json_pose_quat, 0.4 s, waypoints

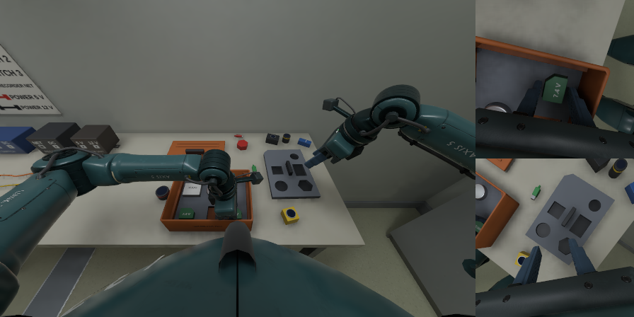R 431 -223 165, 27 28 -92, 74 -67 1, 46. L 329 11 39, 0 -17 -99, -100 0 0, 43. Base. Head 0 46. Camera 110 0 497, 70 0 -72, 0 -100 0
{"right": {"position": [0.431, -0.223, 0.165], "rotation": [0.076, -0.895, -0.398, -0.185], "gripper": 0.046}, "left": {"position": [0.329, 0.011, 0.039], "rotation": [0.059, 0.704, -0.705, 0.061], "gripper": 0.043}, "base": [0.000, 0.000, 0.000], "head": [-0.001, 0.801]}

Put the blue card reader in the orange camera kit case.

{"right": {"position": [0.525, -0.308, 0.162], "rotation": [0.055, -0.890, -0.435, -0.124]}, "left": {"position": [0.365, 0.087, 0.093], "rotation": [0.056, 0.765, -0.635, 0.093]}, "head": [0.001, 0.798]}
